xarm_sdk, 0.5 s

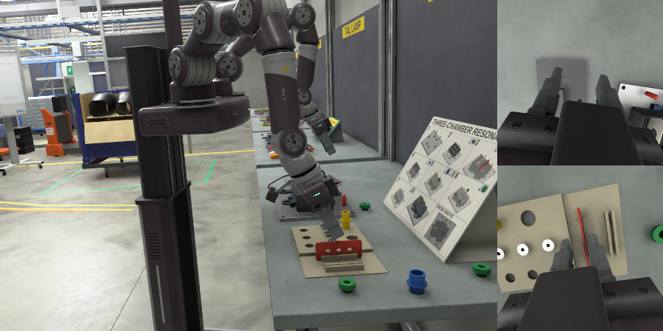R 429 -392 73, 40 10 -91, 21 -98 -1, 26. L 408 264 133, 41 8 -91, 20 -98 0, 50. Base. Camera 443 -1249 410, -22 95 -21, 98 21 -7
right.set_servo_cartesian([428.8, -392.3, 73.4, -179.4, -24.5, 12.1])
right.set_gripper_position(233)
left.set_servo_cartesian([408.3, 263.6, 132.9, 179.8, -24.9, 11.8])
left.set_gripper_position(455)
base.move(0.0, 0.0, 0.0)

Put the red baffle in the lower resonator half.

right.set_servo_cartesian([437.8, -395.1, 47.2, -179.3, -24.5, 12.0])
left.set_servo_cartesian([408.6, 263.2, 132.9, 179.8, -24.9, 11.8])
base.move(-0.1, 0.0, 0.0)
